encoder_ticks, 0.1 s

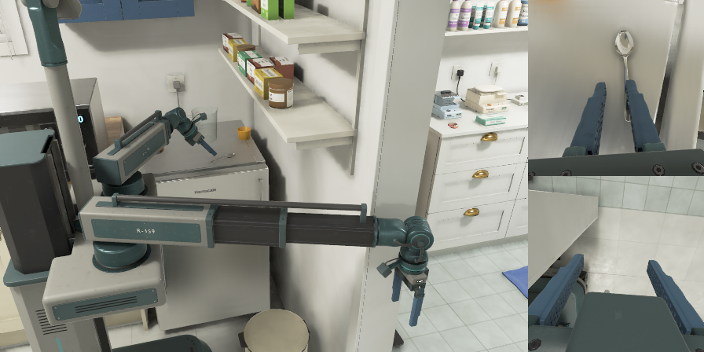R joints 20 153 189 0 -90 -20, 748 -425 841, 0 0 -100, 0 -100 0, 80. L joints 60 11 2 27 -63 132, 394 576 892, 58 20 -79, 32 -95 0, 24. Torso joints 591. Camera 188 -1194 1706, 21 86 -47, 97 -25 -1
2276,153,189,2048,1024,1820,80,2734,11,2,2359,1336,3547,24,591

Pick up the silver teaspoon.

2276,153,189,2048,1023,1820,80,2733,11,2,2358,1336,3547,24,591
